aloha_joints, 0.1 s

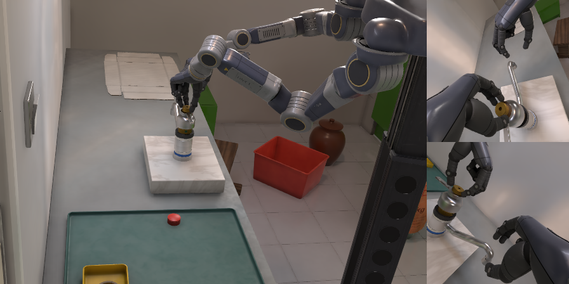R joints 69 74 -103 95 92 -23 -23, 548 -210 208, 27 21 -94, 74 58 34, 46, tips 15 16 124, 24 77 126, 6 78 126, -10 40 67, -22 40 59. L joints -50 49 47 83 -9 -92 -45, 534 -37 228, -1 0 -100, -66 75 0, 25, tips 16 -27 124, 24 -67 125, 5 -68 125, -10 -42 56, -22 -41 51. Torso joints 695. Base. Camera 375 1434 884, 4 -89 -46, -99 -11 11
[-0.878, 0.860, 0.813, 1.457, -0.163, -1.599, -0.780, 0.26, 0.016, -0.027, 0.124, 0.024, -0.067, 0.125, 0.005, -0.068, 0.125, -0.010, -0.042, 0.056, -0.022, -0.041, 0.051, 1.210, 1.291, -1.795, 1.651, 1.603, -0.409, -0.396, 0.48, 0.015, 0.016, 0.124, 0.024, 0.077, 0.126, 0.006, 0.078, 0.126, -0.010, 0.040, 0.067, -0.022, 0.040, 0.059, 0.695, 0.000, 0.000, 0.000]

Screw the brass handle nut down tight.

[-1.040, 0.822, 0.815, 1.525, -0.487, -1.440, -0.241, 0.28, 0.016, -0.026, 0.124, 0.024, -0.067, 0.125, 0.005, -0.068, 0.125, -0.010, -0.041, 0.060, -0.021, -0.039, 0.055, 1.208, 1.291, -1.794, 1.649, 1.603, -0.409, -0.397, 0.48, 0.015, 0.016, 0.124, 0.024, 0.077, 0.126, 0.006, 0.078, 0.126, -0.010, 0.041, 0.066, -0.021, 0.040, 0.059, 0.694, 0.000, 0.000, 0.000]
